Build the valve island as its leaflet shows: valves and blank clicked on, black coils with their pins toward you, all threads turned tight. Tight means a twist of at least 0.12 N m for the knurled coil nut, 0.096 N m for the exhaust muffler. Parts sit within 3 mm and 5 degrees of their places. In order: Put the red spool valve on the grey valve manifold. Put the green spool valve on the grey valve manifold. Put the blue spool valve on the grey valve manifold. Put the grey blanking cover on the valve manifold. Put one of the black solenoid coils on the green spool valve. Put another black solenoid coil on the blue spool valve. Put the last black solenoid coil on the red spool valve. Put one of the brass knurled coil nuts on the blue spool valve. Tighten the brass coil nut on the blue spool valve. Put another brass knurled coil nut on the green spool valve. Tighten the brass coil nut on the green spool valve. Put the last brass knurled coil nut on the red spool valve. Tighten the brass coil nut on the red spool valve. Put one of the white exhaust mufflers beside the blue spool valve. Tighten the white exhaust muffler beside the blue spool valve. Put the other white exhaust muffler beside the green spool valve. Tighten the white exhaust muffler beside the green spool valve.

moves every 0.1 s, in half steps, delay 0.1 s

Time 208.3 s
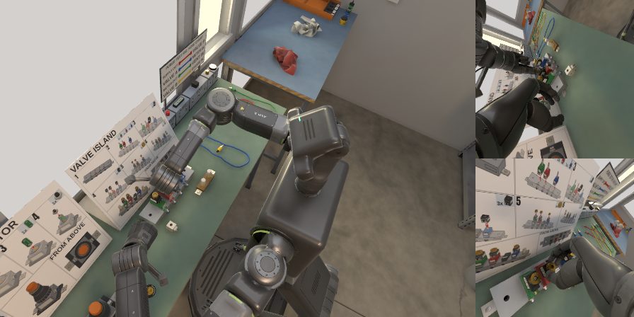C552 R472741392500600499458501591019t516529624i524564626m506564625r490542556l478542551e517673435 L462740338461591517457498410028t515475625i524431625m506431625r490460566l479461559e492676239

R504498500500384500500t499499500m500501500r500499504l501497503
R503498502499384502500m501501500l501498505
R503498502499384502500r500499506 L502498501
R503498502500384500500i499500499l500500502e560480577
R503498502498384499500r500500504l500500502
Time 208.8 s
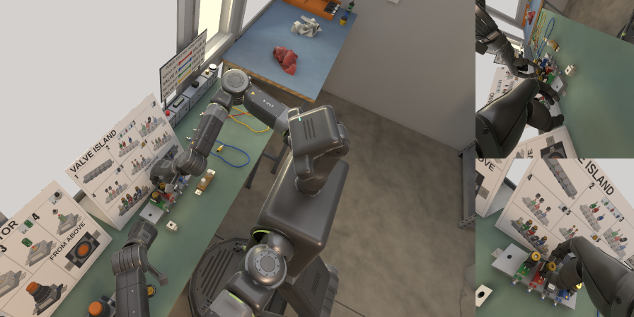C552 R472741392501600501401501513021t515529624i524565625m506565625r490540563l479539556e529668455 L462740338461590517457498410028t515475625i524431625m506431625r490460566l479461559e492676238

R501498503497392501500i499501500r500500502e552478553
R501498503497408501500r500500502l500500502
R499496502497422501500
R499498502498430499500l500500502
R500498504499434502500
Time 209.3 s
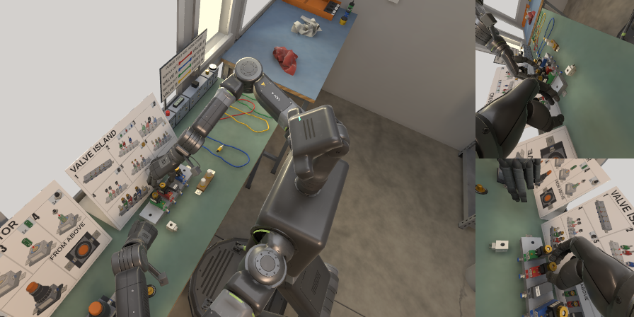C552 R472741392502600501415502447022t515529624i523566625m507565625r490540566l478539559e537662462 L462740338461591517457498410028t515475625i524431625m506431625r490460566l479461559e492676238

R500496504499440502500
R500496504499442502500l501500500e504554512
R500498500500436500500e501590510
R502500501500426500500e496612500
R502498501498416499500e484608480
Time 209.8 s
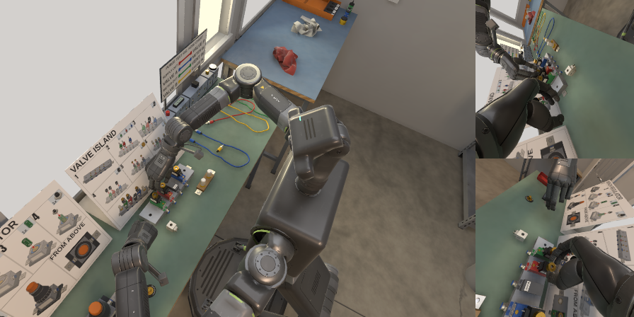C552 R472741392501600501456502410022t515529624i523566625m507565625r490540566l479539559e537677464 L462740338461590517457498410028t515475625i524431625m506431625r490460566l479461559e492675239

R502500501498404499500
R502500501500392500500
R500498500499384502500
R501498498499382502500e429498407
R503498499502382501500e430478398
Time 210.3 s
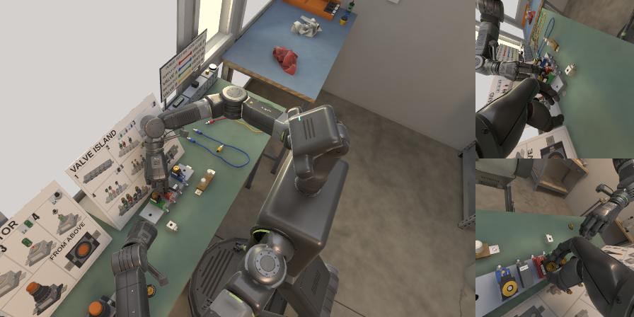C552 R471741392500600500543500410022t515529624i523566625m507565625r490540566l479539559e525688448 L461740338461591517457498410028t515475625i524431625m506431625r490460566l479461559e492676238

R502496501503382502500
R502496501503382502500
R502498501503382499500e460478400
R502498501504394500500
R501498503503414502500
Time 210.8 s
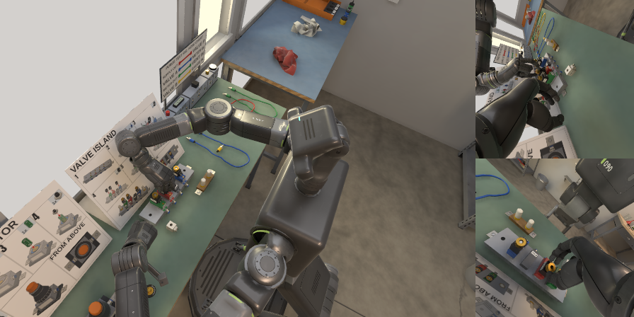C552 R472741392500600499600500494022t515529624i523566625m507565625r490540566l479539559e514683425 L461740338461591517457498410028t515475625i524431625m506431625r490460566l479461559e492676239

R501502503503446502500
R501500503503474502500
R501498503
hold
hold
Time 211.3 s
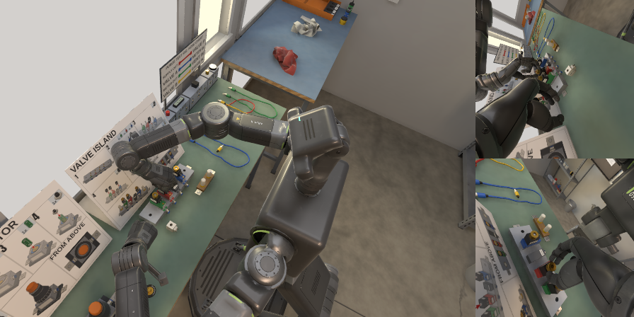C552 R471742392499600500599501512022t515529624i523566625m507565625r490540566l479539559e513682422 L461740338461591517457498410028t515475625i524431625m506431625r490460566l479461559e491676239

R502498501501508498500t500502500i500496500m500497500
R502498501501516498500t500503500i500495500m500495500
R502498501501530498500t500503500i500495500
R503498502500546500500t500503500i500496500m500496500
R503498502499574502500t500501499i500498499m500498499
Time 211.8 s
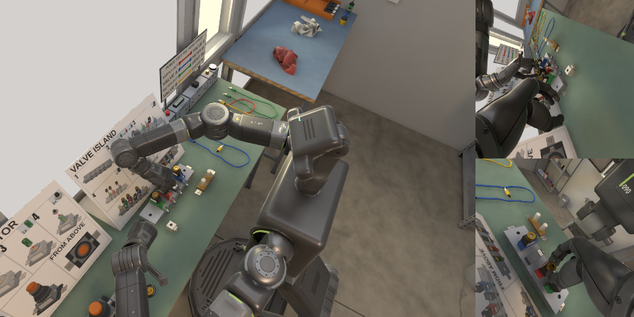C552 R471742392500600501600500492016t515531624i524561626m507562626r490540566l479539559e513683423 L461740338461591517457498410028t515475625i524431625m506431625r490460566l479461559e491676239

R503500502499598502500t501509497i499495498m499494497r500500498l500500498
R502498504500612500500t502517495i499492497m499491496r500500497e534516587
R503498502500614500500t502519494i499491497m499490496l501500497
R502498501499614502500i499491497r500500497e557508604
R503498502499616502500i498490497m500489496r500500497l501501497
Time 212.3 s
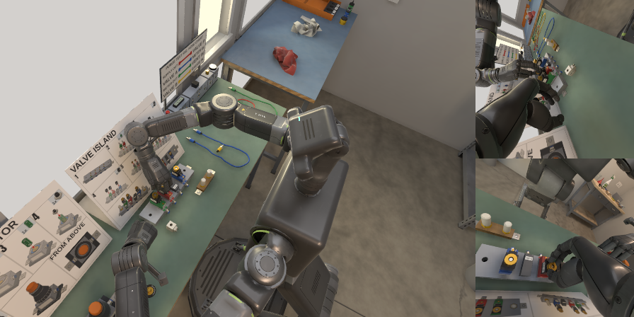C552 R471742393501600501555501416011t515534623i524560625m506560625r490540563l479539557e522687444 L461740338461591517457498410028t515475625i524431625m506431625r490460566l479461559e492676238

R503498502499616502500m500490496
R503498502497614501500r500500497l500500498e570496583
R504498500497606501500l500500498
R504498500499598502500t503518494r500501497l500500498e546458551
R504498500501588503500
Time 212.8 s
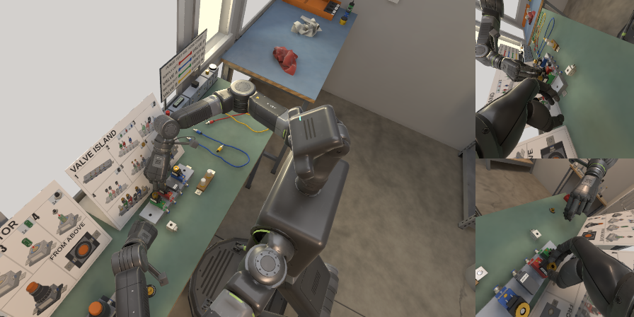C552 R472742393501600500465501406011t515534623i524560625m506560625r490540559l479540553e537684463 L462740338461591517457498410028t515475625i524431625m506431625r490460566l479461559e492675238

R504498500501580503500l500501498e516434520
R504498500499572502500
R504498500500570500500r500501499
R504498500500572500500
R503498499500574500500
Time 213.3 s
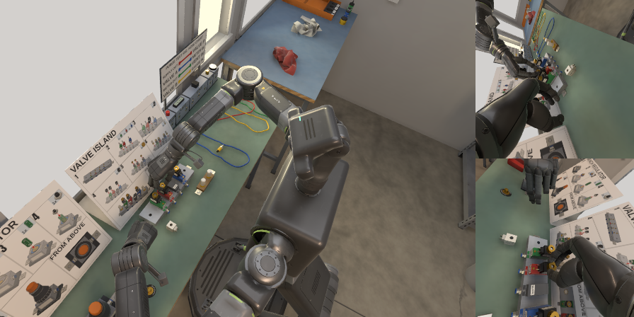C552 R472742393501600500415501447011t515534623i524560625m506560625r490541557l478541551e540674466 L461740338461591517457498410028t515475625i524431625m506431625r490460566l479461559e492675238

R503498499500580500500t503517494i497489496r499501499l500501500e479514481
R503498499500594500500
R503498499500608500500
R503498499500616500500e440524435
R502498501502616501500
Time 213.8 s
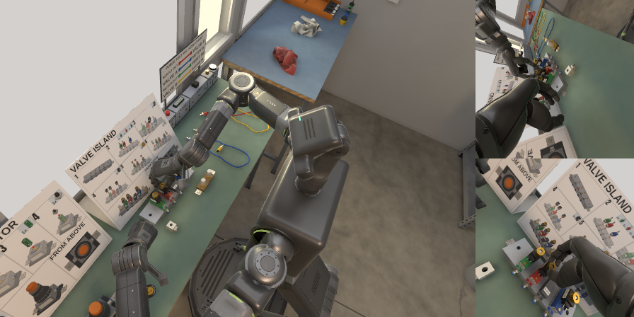C552 R472742392500600499404501526011t516534624i523560625m506560625r490542556l478542551e531679457 L462740338461591517457498410028t515475625i524431625m506431625r490460566l479461559e492676238

R502498501503616499500e436524411
R503498499501616498500e442516410
R503500499501614498500e446482408
R502498501501614498500e451460406
R502498501501616498500
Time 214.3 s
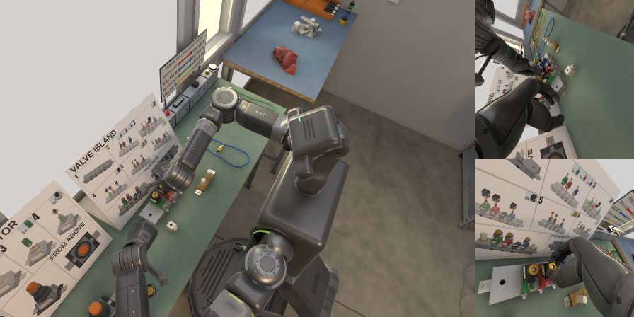C552 R472742392499600499469500595011t516533624i523560625m506559625r489542556l478542551e517678436 L462740338461591517457498410028t515475625i524431625m506431625r490460566l479461559e492676239

R502498501501610498500t501512496i499493498m500494497e475516432
R502498501501592498500t501503499i500499499m500498499e483508446
R502498501501562498500t500499500i500501500m500501500e489490462
R503494499498518499500t501499500i500502500m500501500
R504494500498472499500t501499500i500502500m500502500
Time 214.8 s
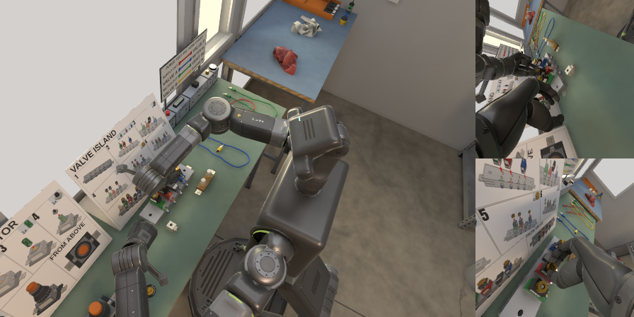C552 R471742392499600500529500596015t515531624i524562625m506562626r489542556l478542551e513679425 L461740338461591517457498410028t515475625i524431625m506431625r490460566l479461559e491675239

R503496502500428500500t501498500i500502500m500502500e510494535
R504496500500400500500t500497500i499503500m500503500e516474549
R504496500500386500500
R503496502500382500500t500499500i500502500m500502500r500499502l500499501
R503500502500384500500r501497503l500500503
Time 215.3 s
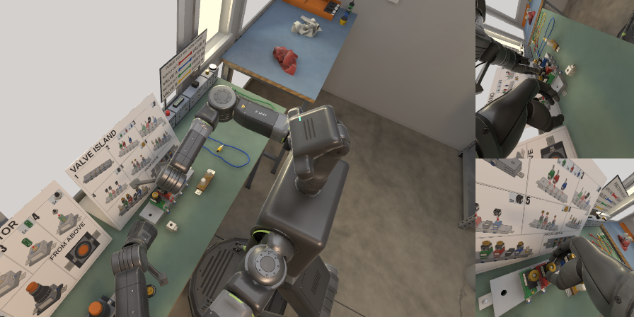C552 R471741392500600500453500588021t516528624i523565625m506565625r490542556l478542551e518672438 L462740338461591517457498410028t515475625i524431625m506431625r490460566l479461559e491675239

R503498502500384500500t499500500r500499506l500499503
R504498500498384499500r500499504l501498506e555478584
R503498502498384499500r500500503
R503498502498384499500r500500502l500500503e562480574
R501496503499390502500m501500500r500500502l500500502
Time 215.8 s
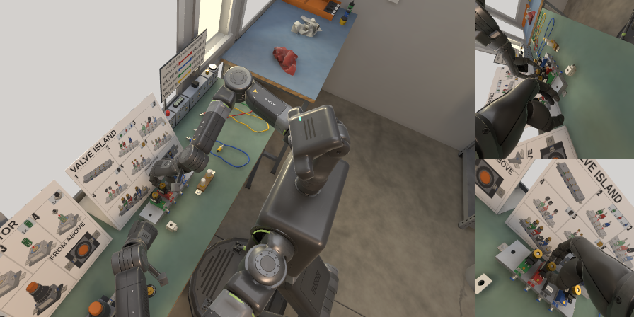C552 R472742392501600500400501507022t515528624i523565625m506565625r490540563l478539558e531667457 L462740338461591517457498410028t515475624i524431625m506431625r490460566l479461559e492676238

R501496503497404501500r500500502e539470535
R501498503497420501500r500500502
R499498502497430501500r500500502l501500501
R499500502497436501500
R498496503499442502500e502508504
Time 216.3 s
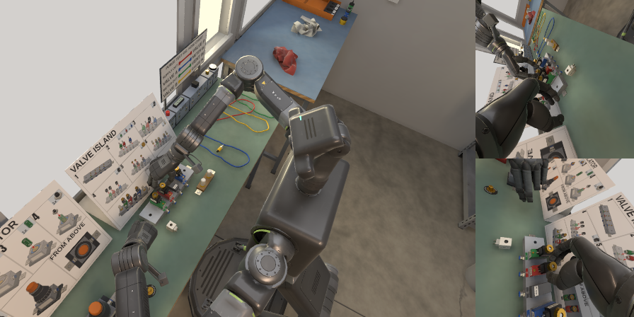C552 R472742392501600500420501440022t515528624i523565625m507565626r490540566l479539560e537660462 L461740338461591517457498410028t515475625i524431625m506431625r490460566l479461559e492675238

R498496503499444502500e506552516
R501498503500444500500e507584519
R502498501500434500500e502604508
R502498501500422500500e490608489
R502500501498410499500
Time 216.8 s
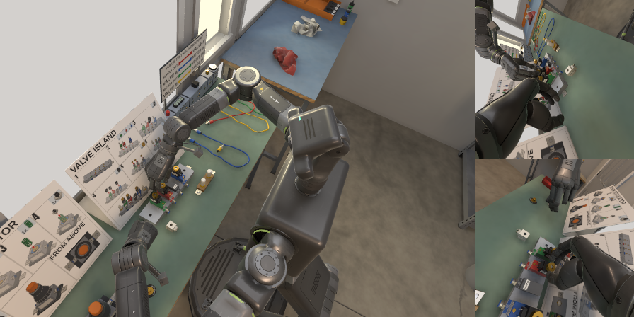C552 R472741393501600500469501405022t515528624i523565625m507565626r490540566l479539560e537680463 L462740338461590517457498410028t515475625i524431625m506431625r490460566l479461559e492675238

R502500501500398500500
R502498501500388500500
R502498501500382500500
R501498498500382500500e429490399
R501498498502382501500
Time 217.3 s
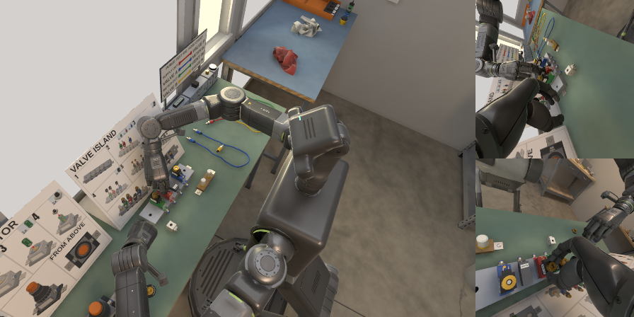C552 R471742392501600499553499415022t515528624i523565625m507565626r490540566l479539560e523687445 L461740338461591517457498410028t515475625i524431625m506431625r490460566l479461559e492675238

R502496501502384501500e444474392
R502496501502382501500
R501498503503388502500
R501500503503404502500
R501502503504428500500
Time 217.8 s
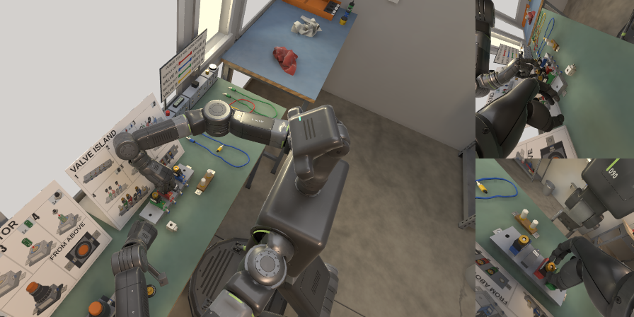C552 R471742392500600499600500494022t515528624i523565625m507565626r490540566l479539560e513683424 L461740338461591517457498410028t515475625i524431625m506431625r490460566l479461559e491675239

R502500504504460500500
hold
R501498503502498501500
hold
R502498501
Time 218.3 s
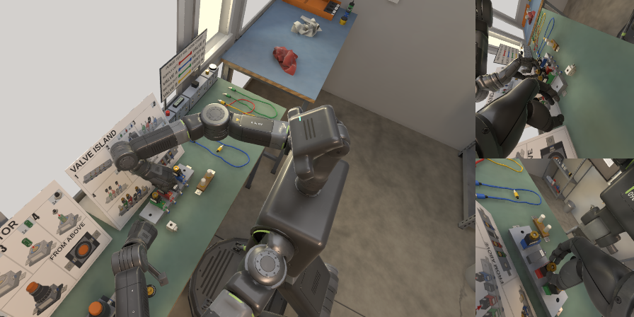C552 R471742392501600500599499511022t515528624i523565625m507565626r490540566l479539560e512682421 L461740338461591517457498410028t515475625i524431625m506431625r490460566l479461559e491675239

Rt500499501m500499500
R504498500499504502500t500504501i500495500m500494500
R503496499499510502500t500504500
R503496499501522503500t500506500i500495500
R502498501501538503500t501506498i500498499m499497498
R503498502499564502500t501514496i499495498m499493497r500501498l500500498
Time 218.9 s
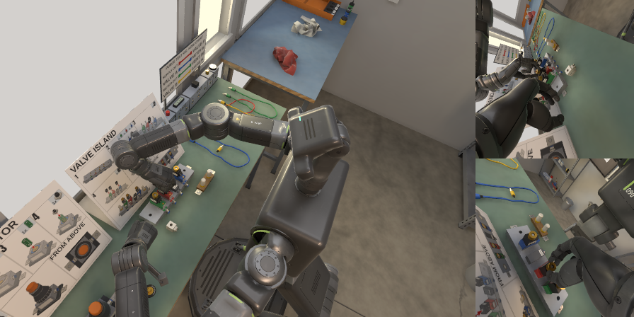C552 R471742392499600501600501501016t515531625i524561626m507562626r490540566l479539560e513683423 L461740338461591517457498410028t515475625i524431625m506431625r490460566l479461559e491675239

R503498502500590500500t503521493i498491497m499489495r500500497e518512557
R503498502500606500500t502520493i498491497l501500497
R503498502500614500500t503521493i498490497m500489496r500500497e540512593
R503498502497614501500r500500497l501501498
R503498502497614501500m500489495l500500498e561506601
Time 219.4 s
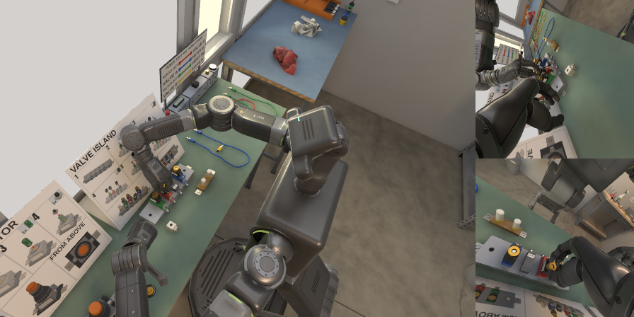C552 R471742392500600502562501421012t514533624i523560625m506560626r490540562l479540556e521686442 L462740338461590517457498410028t515475625i524431625m506431625r490460566l479461559e492676238

R504498500499616502500r500500497l500500498
R504498500499616502500
R504498500499610502500t504519493i499492497m499490495r500501497l500501498
R504498500499598502500t504518493l500501498e550462556
R504498500499590502500t504517494i499493497r500501498l500501498
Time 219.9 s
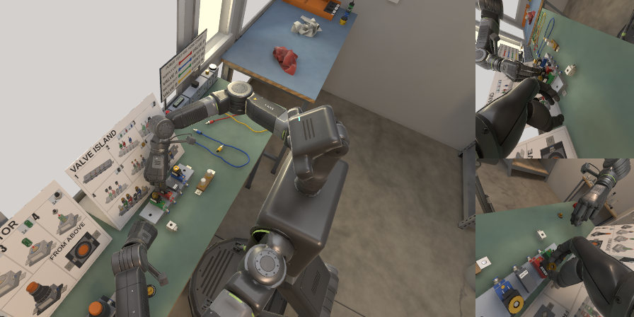C552 R471742393501600501479501402012t514533624i524560625m506560625r490541558l479540553e536684462 L462740338461591517457498410028t515475625i524431625m506431625r490460566l479461559e492676238

R504498500499582502500t504518494l500501498e523440524
R504498500500574500500t505520493i498491497m499489495r500501499e511438512
R504498500500570500500
R504498500500570500500r499501499
R506498499500572500500r499501499
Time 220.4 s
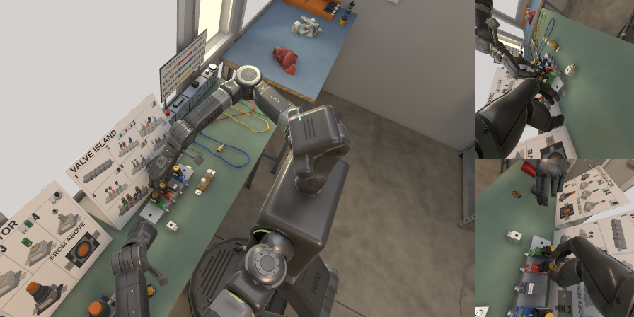C552 R472742393501600500423501436011t514534624i524560625m505560625r490542557l478541551e539672465 L461740338461591517457498410028t515475625i524431625m506431625r490460566l479461559e492676238

R504498498500574500500
R504498498502584501500e473516475
R503498499502598501500
R501498498502610501500e444518442
R501498498502616501500
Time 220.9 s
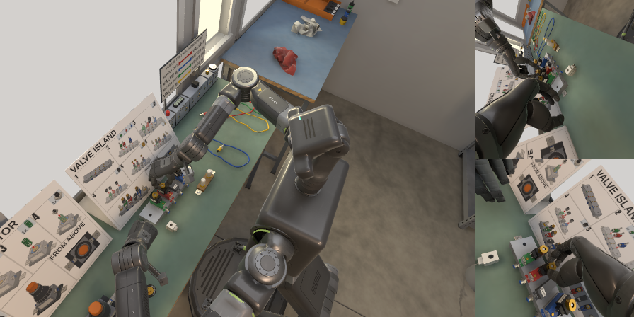C552 R472742392501600499400501505011t515534624i524560625m505559625r490542556l478542551e532676458 L462740338461591517457498410028t515475625i524431625m506431625r490460566l479461559e492676238

R501498498502616501500
R501498498502616501500e441528414
R501498498501614498500i497490496r500501500e446514410
R501498498501614498500e450480408
R500498500501616498500e458482413
